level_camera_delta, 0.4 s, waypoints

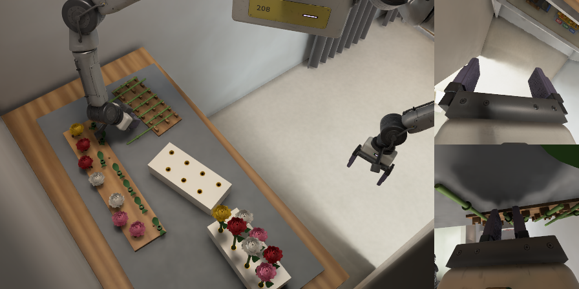R -279 1267 906, 41 82 40, -70 0 72, 24. L 494 1174 655, -21 94 -27, -79 0 61, 94. Base. Camera 2131, 2 84 54, 100 -2 0

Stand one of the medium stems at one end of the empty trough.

R500499500500500500494 L500500500 B500500500
